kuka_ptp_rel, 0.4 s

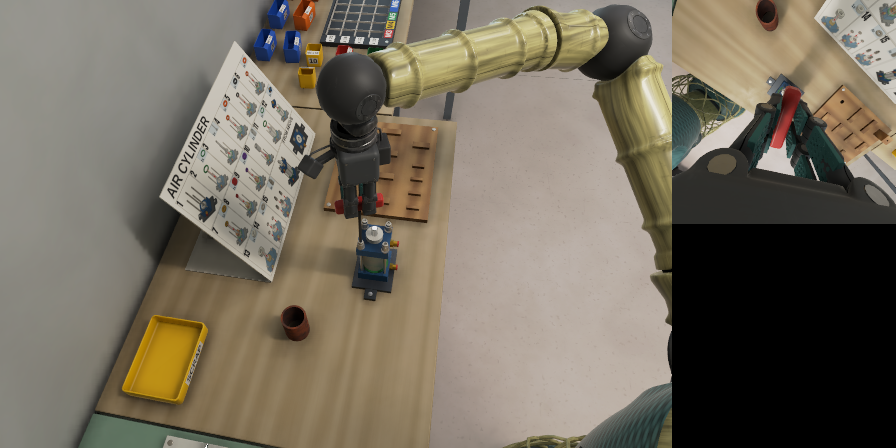R joints 126 41 83 101 -60 -102 -159, 660 -145 263, -1 0 -100, 65 -76 -1, 17. Torso joints 453. Base. Camera 403 276 921, 33 -46 -83, -86 -51 -7

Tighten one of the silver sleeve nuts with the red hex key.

PTP_REL {A1 0.03, A2 -0.10, A3 -0.10, A4 -0.01, A5 0.00, A6 -0.17, A7 0.03}
GRIP(27.3)
